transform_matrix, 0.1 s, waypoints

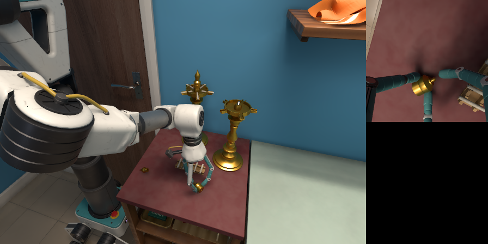R 537 -21 19, 13 -9 -99, 8 99 -8, 34, tips 0 -20 200, 26 15 199, -16 12 200. Camera 619 -445 638, -24 76 -60, 95 30 -1
matrix: -0.988 0.085 0.133 0.537 0.073 0.993 -0.091 -0.021 -0.139 -0.080 -0.987 0.019; gripper: 0.034; thumb: 0.000 -0.020 0.200; index: 0.026 0.015 0.199; middle: -0.016 0.012 0.200

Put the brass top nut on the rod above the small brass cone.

matrix: -0.865 0.410 0.290 0.567 0.461 0.877 0.137 -0.009 -0.198 0.252 -0.947 0.110; gripper: 0.020; thumb: 0.000 -0.010 0.198; middle: -0.007 -0.002 0.196
